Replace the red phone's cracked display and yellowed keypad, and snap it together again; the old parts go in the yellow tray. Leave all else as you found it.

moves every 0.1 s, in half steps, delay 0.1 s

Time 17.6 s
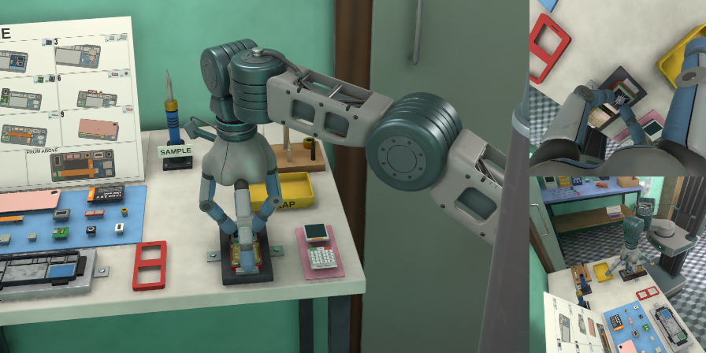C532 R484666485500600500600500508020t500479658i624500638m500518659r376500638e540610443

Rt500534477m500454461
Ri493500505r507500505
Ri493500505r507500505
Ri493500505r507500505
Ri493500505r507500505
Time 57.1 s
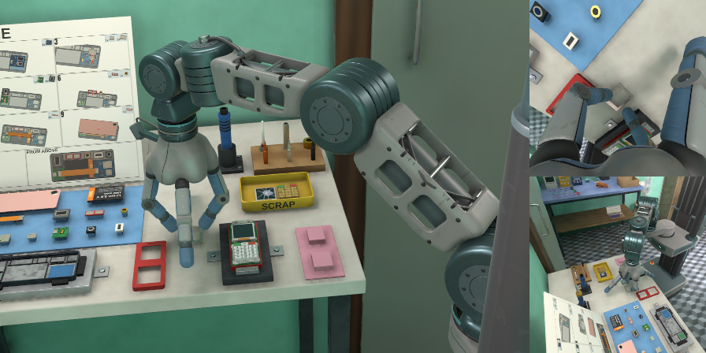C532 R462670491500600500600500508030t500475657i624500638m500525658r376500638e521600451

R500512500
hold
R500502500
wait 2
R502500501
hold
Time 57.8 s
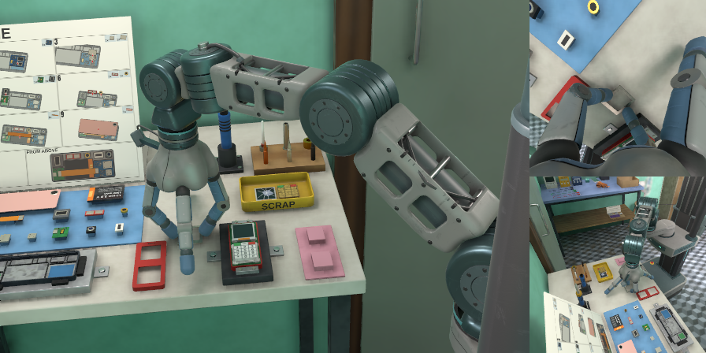C532 R462672491500600500600500508030t500475657i624500638m500525658r376500638e521601451

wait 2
Rt500505500m500495500
hold
Rt500505500m500495500
Rt500505500m500494500
Rt500503500m500494500
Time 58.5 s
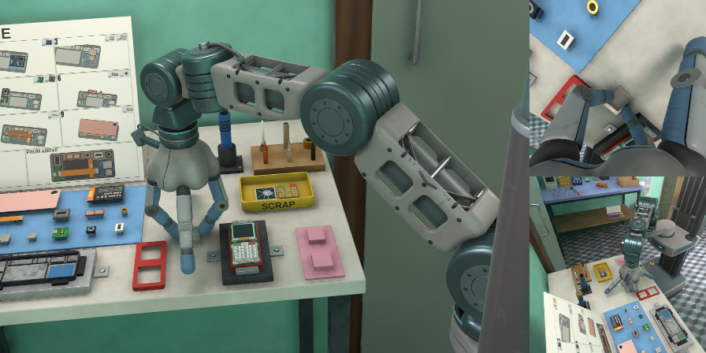C532 R462672491500600500600500508022t500480658i624500638m500521658r376500638e521601451

Rt500501499m500498499
Rt500507496i499500501m500490495r503500503
Rt500512493i495500504m500483490r507500506
Rt500515492i493500506m500478487
Ri493500506r507500505
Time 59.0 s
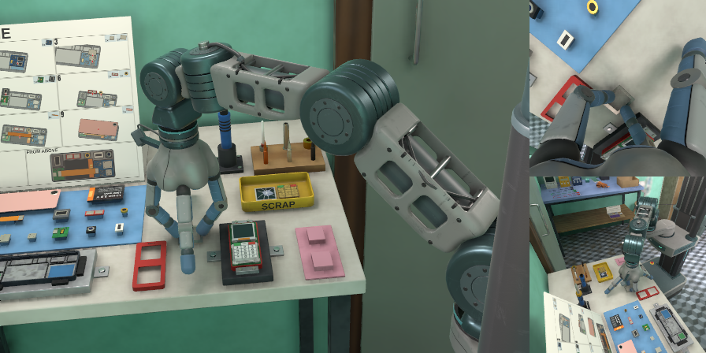C532 R462672491500600500600500508020t500480657i621500641m500519658r380500642e521601451

Ri493500505r507500505
Ri493500505r507500505
Ri493500505r507500505
Ri493500505r507500505
R500490500i493500505r507500504
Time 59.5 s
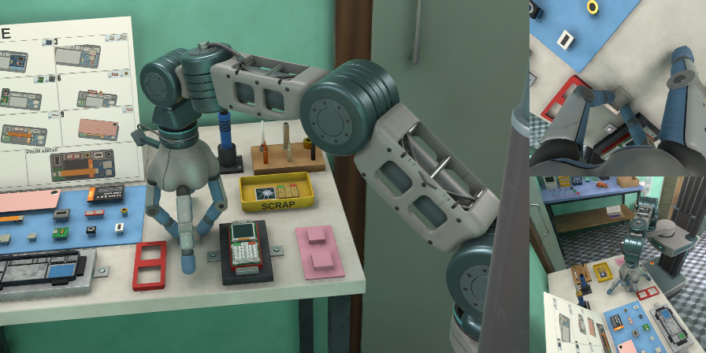C532 R462672491500600500600500508020t500480657i611500649m500519658r390500649e521601451

R500468500i494500503r507500504
R507448497i498500501r507500504
R517440493501500498500i499500500r507500504
R542450486501500496500i496500502
R571472477500500493500
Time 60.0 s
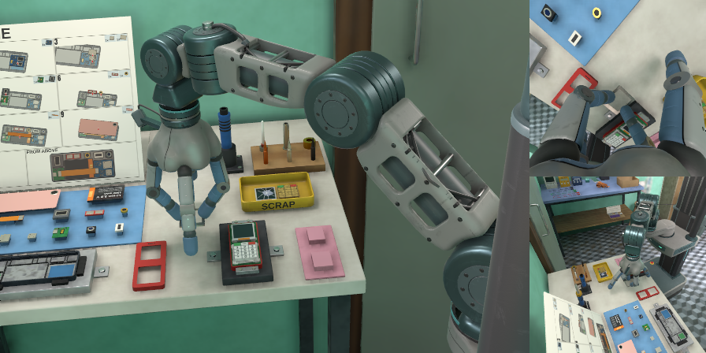C532 R464662491500600500600500508020t500480657i604500653m500519658r400500655e523598449

R585492474501500491500
R582502475501500491500i496500502
R558510480500500493500
R533520489
R512522496
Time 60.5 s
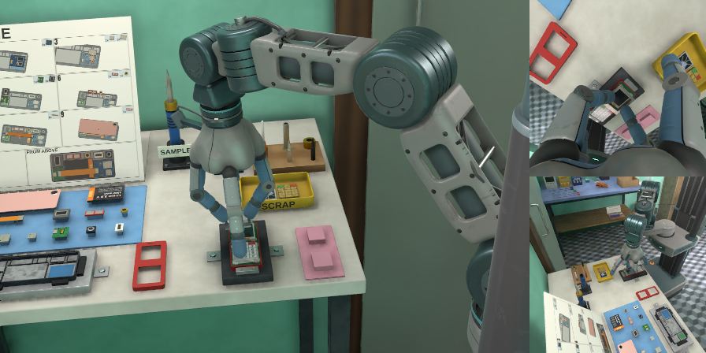C532 R483661485506600501600494508020t500481657i599500655m500519658r402500656e536588443

R503516500
R500510500
R500506500
hold
hold
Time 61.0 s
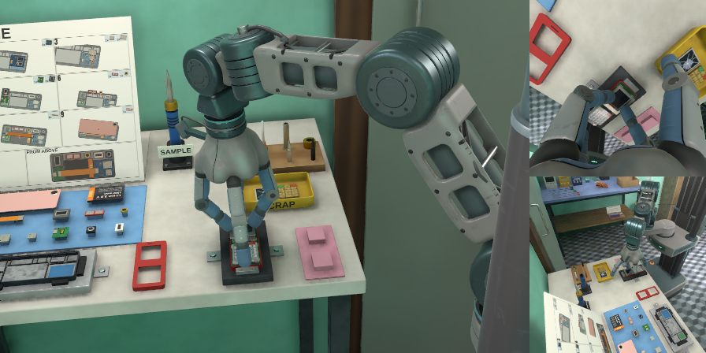C532 R483664485507600501599493508020t500481657i598500656m500519658r402500656e537588443

R500500500
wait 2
R500502500
R500504500
R500506500
hold
R503502500
R504502501
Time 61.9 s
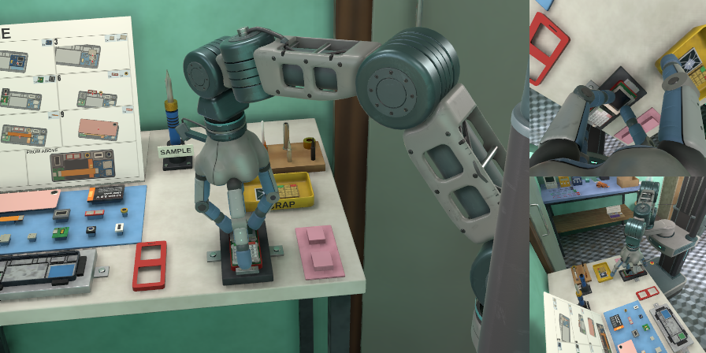C532 R483665485507600501599493508020t500481657i598500656m500519658r402500656e537589443

R504502501499500504500
R503502500499500509500
R503502500497500510500
R502502501499500509500
R500502500
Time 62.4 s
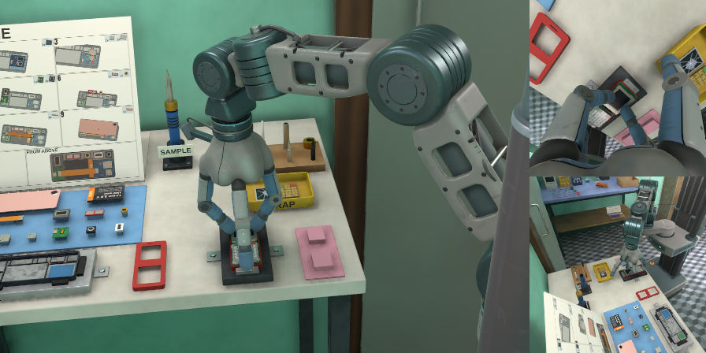C532 R484666485503600500600497508020t500480657i598500656m500519658r402500656e541588444

hold
R500502500
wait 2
R500508500t500522488i501500499m500468479r499500499
R500512500t500528482m500459469
R502518501t500529482i500500499r500500499
R502522501i499500500m500458468r501500500
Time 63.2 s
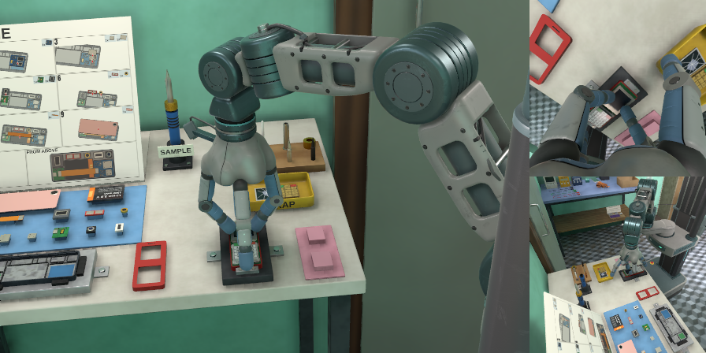C532 R484666485500600500600500508020t500481657i599500655m500519658r401500655e542588444

R502524501i499500501e498512506
R502526501
R500526500
R500524500
R500518500
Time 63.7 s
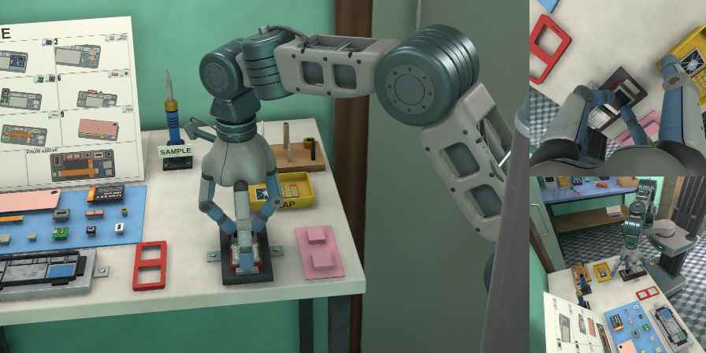C532 R484666485500600501600500508020t500480657i598500656m500519658r402500655e542588444

R500510500
R500502500
R500498500
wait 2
Rt500528482m500459469
Rt500521487i506500497m500468478r494500497
Rt500506496i515500491m500488493r486500492
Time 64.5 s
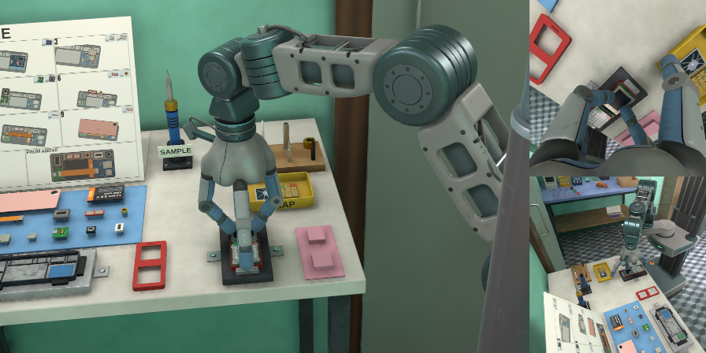C532 R484666485500600500600500508020t500481657i598500656m500519658r402500655e542588444

Rt500495500i524500483m500504499r481500488
R500496500t500494501m500507500r484500489
R500496500t500493501i513500490m500508500r489500492
Rt500497501m500505501
Rm500501500r496500497
